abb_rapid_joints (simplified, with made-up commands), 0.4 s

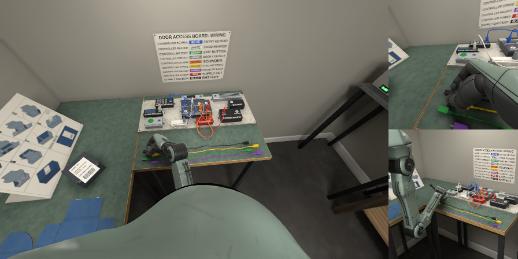R joints -28 -5 124 27 -74 29, 422 348 872, -24 63 -74, 95 31 -4, 9, tips 19 36 149, 21 77 150, 8 52 90, -13 48 80. Torso joints 596. Base. Head 14 53. Camera 102 18 1568, 58 14 -80, 23 -97 0
MoveAbsJ [-27.9,-4.7,123.6,27.0,-73.6,28.6], v10, fine, tool0;
g_MoveTo 9.2;
Set_thumb [19.3,36.1,148.8];
Set_index [20.6,76.6,150.1];
Set_middle [8.1,52.1,89.8];
Set_ring [-13.2,48.2,80.0];
Set_torso [595.7];
Set_base [0.0,0.0,0.0];
Set_head [13.5,53.0];

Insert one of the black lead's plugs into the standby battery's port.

MoveAbsJ [-28.2,-5.2,122.2,27.4,-71.6,28.1], v20, fine, tool0;
g_MoveTo 9.4;
Set_thumb [19.2,36.5,148.8];
Set_index [20.3,76.8,149.5];
Set_middle [8.0,52.2,89.9];
Set_ring [-13.1,48.2,80.1];
Set_head [13.4,53.1];
